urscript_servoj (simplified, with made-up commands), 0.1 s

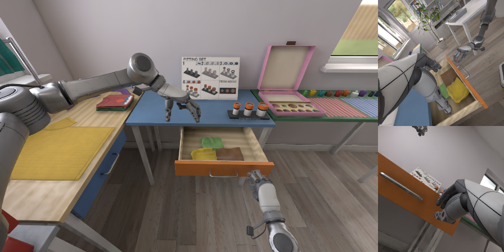R joints -20 39 -25 116 -92 -34 118, 480 -276 691, 85 -1 -53, 53 0 85, 16, tips 16 35 135, 25 66 135, 7 67 135, -10 44 71. L joints 82 51 -70 84 -52 61 125, 596 28 933, -1 -14 -99, 9 99 -14, 104, tips 9 10 133, 26 -112 135, 7 -112 136, -11 -44 72. Torso joints 545. Base. Head 0 38. Camera 140 0 1256, 79 0 -62, 0 -100 0
right: servoj([-0.3453, 0.6780, -0.4362, 2.0173, -1.6003, -0.5867, 2.0550])
right: rq_move(217)
right: set_thumb([0.016, 0.035, 0.135])
right: set_index([0.025, 0.066, 0.135])
right: set_middle([0.007, 0.067, 0.135])
right: set_ring([-0.010, 0.044, 0.071])
left: servoj([1.4347, 0.8962, -1.2282, 1.4679, -0.9013, 1.0734, 2.1868])
left: rq_move(0)
left: set_thumb([0.009, 0.010, 0.133])
left: set_index([0.026, -0.112, 0.135])
left: set_middle([0.007, -0.112, 0.136])
left: set_ring([-0.011, -0.044, 0.072])
set_torso([0.545])
set_base([0.000, 0.000, 0.0000])
set_head([0.0009, 0.6635])

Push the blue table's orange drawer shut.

right: servoj([-0.3402, 0.6766, -0.4349, 2.0148, -1.5931, -0.5833, 2.0495])
right: set_thumb([0.016, 0.034, 0.135])
right: set_ring([-0.011, 0.043, 0.071])
left: set_thumb([0.008, 0.010, 0.133])
left: set_index([0.025, -0.113, 0.135])
left: set_ring([-0.011, -0.044, 0.071])
set_base([0.000, 0.000, 0.0003])
